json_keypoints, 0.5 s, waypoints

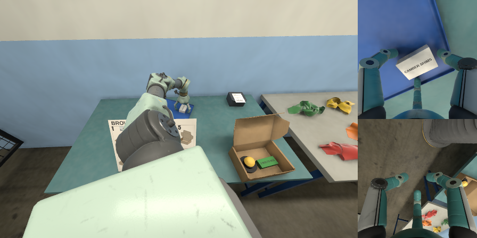R 337 -290 390, 0 0 -100, 34 94 0, 44, tips 0 -30 147, 26 15 147, -26 15 147. L 339 732 22, 5 7 -100, 64 76 8, 91, tips 0 54 147, 46 -27 147, -47 -27 146. Base. Head 69 48. Camera 52 75 688, 23 62 -74, 94 -35 0
{"right": {"points": [337.1, -290.0, 509.8, 325.7, -320.3, 389.9, 347.7, -259.9, 389.8], "thumb": [0.0, -30.3, 147.1], "index": [26.0, 15.1, 146.8], "middle": [-26.1, 15.1, 146.6]}, "left": {"points": [333.4, 724.6, 141.7, 375.0, 774.8, 26.7, 303.6, 690.0, 17.6], "thumb": [0.0, 53.9, 146.6], "index": [46.2, -26.6, 146.7], "middle": [-46.6, -26.8, 146.3]}, "base": [0.0, 0.0, 0.000], "head": [1.209, 0.838]}

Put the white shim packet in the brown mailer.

{"right": {"points": [337.0, -289.8, 509.8, 325.6, -320.2, 389.8, 347.7, -259.4, 389.7], "thumb": [0.0, -32.0, 146.9], "index": [26.1, 14.8, 147.1], "middle": [-26.2, 14.8, 146.8]}, "left": {"points": [333.3, 724.3, 141.8, 371.7, 770.7, 26.4, 306.8, 693.7, 18.1], "thumb": [0.0, 48.9, 146.6], "index": [42.2, -24.6, 146.7], "middle": [-41.6, -23.8, 146.3]}, "base": [-0.2, 0.0, 0.000]}
